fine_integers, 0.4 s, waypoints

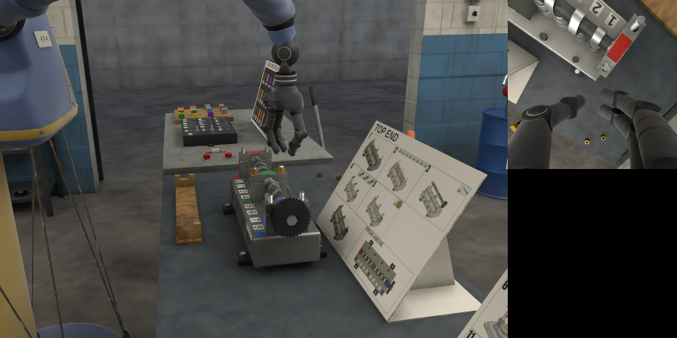R 789 -91 159, 0 0 -100, -57 82 0, 23, tips 0 -23 176, 15 22 178, -15 22 178. Base. Camera 561 -1335 513, 10 94 -31, 99 -11 -2
78913,-9064,15886,-9455,29912,-35,2304,0,-2347,17631,1517,2214,17798,-1517,2200,17804,0,0,0

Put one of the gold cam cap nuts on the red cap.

77452,-383,13454,-18316,25444,85,2326,0,-2376,17641,1517,2293,17792,-1517,2201,17784,2,2,-2
